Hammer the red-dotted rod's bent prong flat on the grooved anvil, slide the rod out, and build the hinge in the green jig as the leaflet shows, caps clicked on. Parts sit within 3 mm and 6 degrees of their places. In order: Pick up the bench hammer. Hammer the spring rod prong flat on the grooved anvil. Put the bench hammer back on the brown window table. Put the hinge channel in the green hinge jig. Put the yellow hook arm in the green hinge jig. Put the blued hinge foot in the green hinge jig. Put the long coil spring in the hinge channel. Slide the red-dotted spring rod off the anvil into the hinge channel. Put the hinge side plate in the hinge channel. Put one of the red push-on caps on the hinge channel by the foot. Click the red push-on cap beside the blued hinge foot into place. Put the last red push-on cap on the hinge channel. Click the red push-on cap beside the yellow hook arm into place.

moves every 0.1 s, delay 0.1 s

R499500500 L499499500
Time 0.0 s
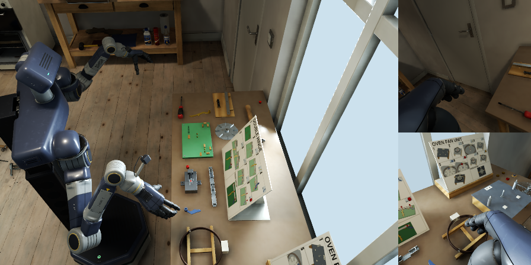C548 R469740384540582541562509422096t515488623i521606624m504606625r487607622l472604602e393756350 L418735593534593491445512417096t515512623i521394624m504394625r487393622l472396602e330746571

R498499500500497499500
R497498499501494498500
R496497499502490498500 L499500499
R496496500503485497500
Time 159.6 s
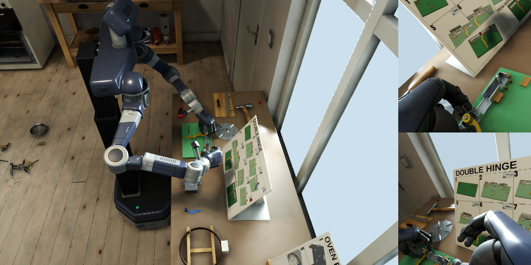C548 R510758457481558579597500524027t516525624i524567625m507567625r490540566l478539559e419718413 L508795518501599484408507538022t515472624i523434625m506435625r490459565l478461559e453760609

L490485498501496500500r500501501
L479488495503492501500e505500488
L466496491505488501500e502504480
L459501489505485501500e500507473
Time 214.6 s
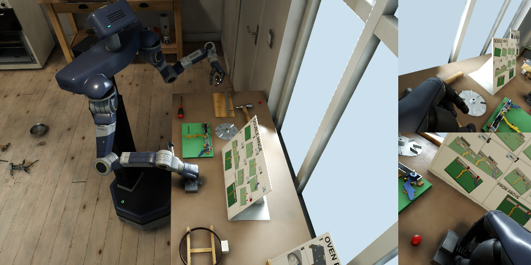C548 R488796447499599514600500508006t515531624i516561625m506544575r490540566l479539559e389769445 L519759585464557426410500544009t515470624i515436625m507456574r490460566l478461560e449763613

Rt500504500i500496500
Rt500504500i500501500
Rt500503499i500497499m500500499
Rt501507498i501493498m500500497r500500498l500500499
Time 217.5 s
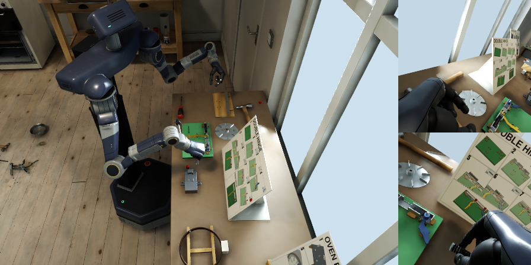C548 R496780470499599513600500507002t515534624i516558625m507545563r490542556l478542551e404764437 L519759585464557426410500544009t515470624i515436625m507456574r490460566l478461560e449763613

R516500549e534495507
R516499549e536494509
R515501547e536493512
R514504545500501499500e533493515
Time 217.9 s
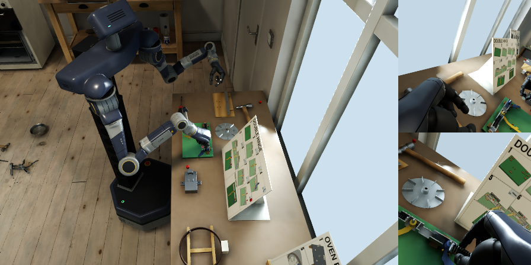C548 R503781492499599513600500507002t515534624i516558625m507545563r490542556l478542551e420761440 L519759585464557426410500544009t515470624i515436625m507456574r490460566l478461560e449763613

R511510536
R507520523
R502526511
R499524503
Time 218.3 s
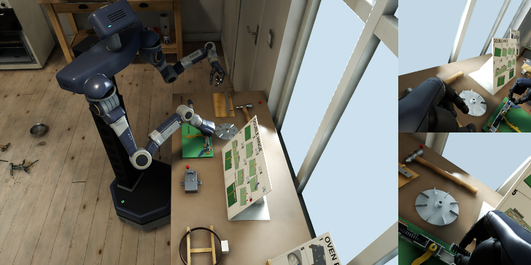C548 R509786508499599513600500506002t515534624i516558625m507545563r490542556l478542551e430760446 L520759585464557426410500544009t515470624i515436625m507456574r490460566l478461560e449763613

R499517500
R499507499
hold
hold
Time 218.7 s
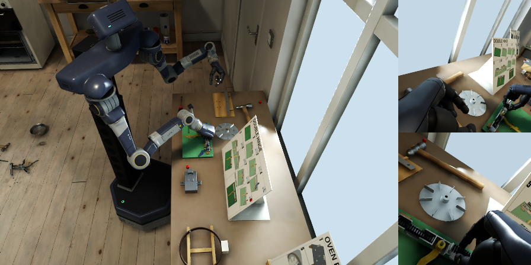C548 R509793509499599513600500506002t515534624i516558625m507545563r490542556l478542551e427763448 L519759585464557426410500544009t515470624i515436625m507456574r490460566l478461560e449763613

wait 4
R499499498
hold
hold
R498500500
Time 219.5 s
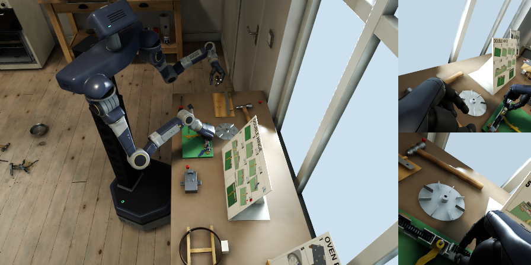C548 R509793508499599513600500506002t515534624i516558625m507545563r490542556l478542551e426763448 L519759585464557426410500544009t515470624i515436625m507456574r490460566l478461560e449763613

hold
R499502500500501500500
R500504499
R499505499
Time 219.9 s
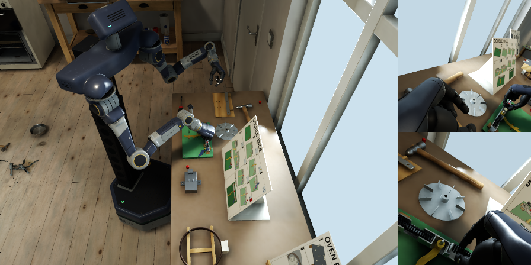C548 R509794509499599513600500506002t515534624i516558625m507545563r490542556l478542551e426763448 L519759585464557426410500544009t515470624i515436625m507456574r490460566l478461560e449763613

R499505499
hold
hold
hold
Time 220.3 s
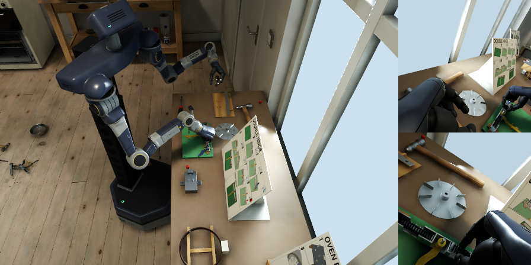C548 R509796508499599513600500506002t515534624i516558625m507545563r490542556l478542551e426763448 L519759585464557426410500544009t515470624i515436625m507456574r490460566l478461560e449763613

R498502500
R498505500
R499506499
R499506499
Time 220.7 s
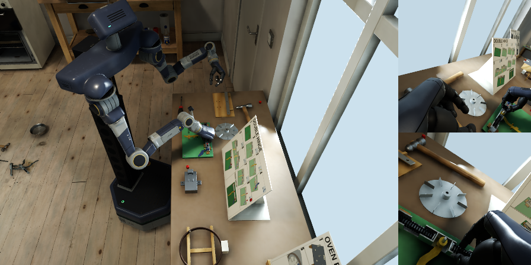C548 R509798508499599513600500506002t515534624i516558625m507545563r490542556l478542551e425764449 L519759585464557426410500544009t515470624i515436625m507456574r490460566l478461560e449763613

hold
hold
Rt501509498i501493498r500501500
Rt500503499i500497499
Rt500499500i500501500r500499500
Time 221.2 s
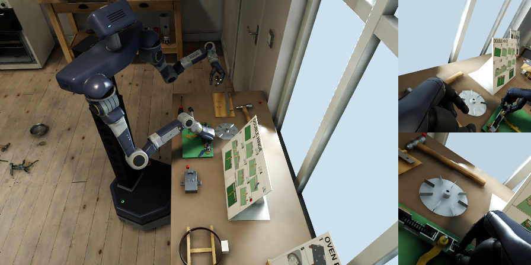C548 R509799508500599513600500506003t515534624i516558625m507545563r490542556l478542551e424764449 L519759585464557426410500544009t515470624i515436625m507456574r490460566l478461560e449763613

Rt500498500i500502500r500499500
Rt500497500i500503500
hold
hold
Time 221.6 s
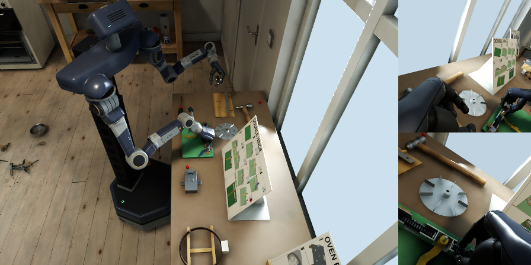C548 R509799508499599513600500506007t515531624i516561625m507545563r490542556l478542551e424764449 L519759585464557426410500544009t515470624i515436625m507456574r490460566l478461560e449763613

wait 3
Lt500502500i500498500m500500501
Lt500510502i500488502m499499510
Lt500525502i502474502m498488533
Lt500535500i505466500m497464547
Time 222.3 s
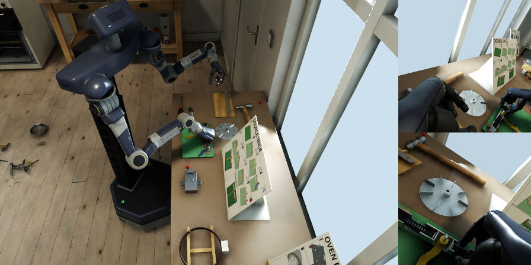C548 R509799508499599513600500506008t515531624i516562625m507545563r490542556l478542551e424764449 L519759585464557426410500544018t515475625i515429627m506456580r490460566l478461560e449763613

Rm500500502r500499502l500499501 Lt500532497i507472497m500443538
Ri499501500m500498506r500499506l501497503 Li507483496m502455518
Ri499502500m500499504l501498506 Li504493498m502473502
Rm500499507l500499503 Lm501488500
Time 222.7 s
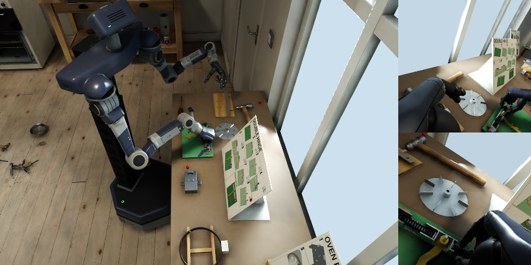C548 R509799508499599513600500506008t515530624i515562625m507544566r490541560l478540553e424764449 L519759585464557426410500544095t515510624i523398626m506403625r490460566l478461560e449763613

Rt500499500r500500502l500500502
Rm499500505r500500502l500500502
Rr500500502 Lt500494501i500503501m500503500
R499490500m500500502r500500502e506495496 L500501500503499499500t500485501i500511501m500512500e498498503
